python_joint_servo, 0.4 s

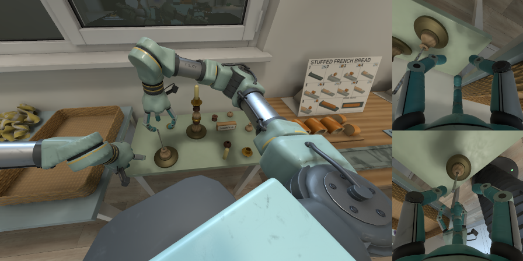R joints 87 27 -70 105 -138 131 36, 478 -87 955, 5 7 -100, -99 10 -4, 50, tips 0 -32 147, 34 20 147, -24 14 146. L joints 102 28 -114 129 -143 75 -151, 455 56 852, 40 -20 -90, -41 83 -37, 50, tips 0 33 147, 29 -17 147, -29 -16 147. Torso joints 285. Base. Head -29 48. Camera 95 -38 1318, 58 -32 -74, -48 -88 0
right.servo_j([1.517, 0.466, -1.216, 1.840, -2.409, 2.295, 0.625])
right.gripper.move(0.050)
right.move_thumb(0.000, -0.032, 0.147)
right.move_index(0.034, 0.020, 0.147)
right.move_middle(-0.024, 0.014, 0.146)
left.servo_j([1.780, 0.485, -1.994, 2.255, -2.495, 1.316, -2.627])
left.gripper.move(0.050)
left.move_thumb(0.000, 0.033, 0.147)
left.move_index(0.029, -0.017, 0.147)
left.move_middle(-0.029, -0.016, 0.147)
torso.move(0.285)
base.move(0.000, 0.000, 0.000)
head.move(-0.501, 0.835)

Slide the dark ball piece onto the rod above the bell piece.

right.servo_j([1.458, 0.652, -1.196, 2.013, -2.404, 2.285, 0.779])
right.gripper.move(0.065)
right.move_thumb(0.000, -0.041, 0.147)
right.move_index(0.035, 0.020, 0.147)
right.move_middle(-0.035, 0.020, 0.146)
left.servo_j([1.792, 0.484, -1.990, 2.258, -2.483, 1.321, -2.631])
left.move_thumb(0.000, 0.034, 0.147)
left.move_index(0.029, -0.018, 0.147)
left.move_middle(-0.029, -0.017, 0.147)
torso.move(0.280)
head.move(-0.499, 0.835)
